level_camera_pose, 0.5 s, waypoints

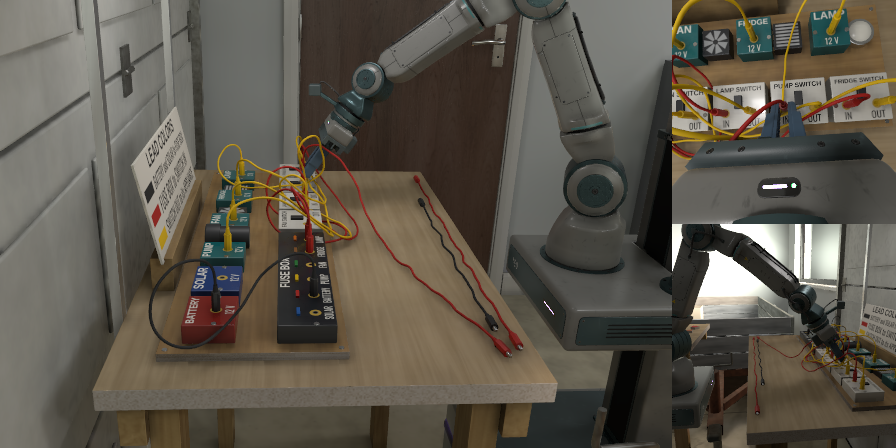R -46 406 1358, -57 82 -4, -8 0 100, 11. Base. Camera 1266, 1 36 93, 100 -3 0
R489602589443582496492500600011 B500500500

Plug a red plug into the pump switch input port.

R489605589443582496492500600000
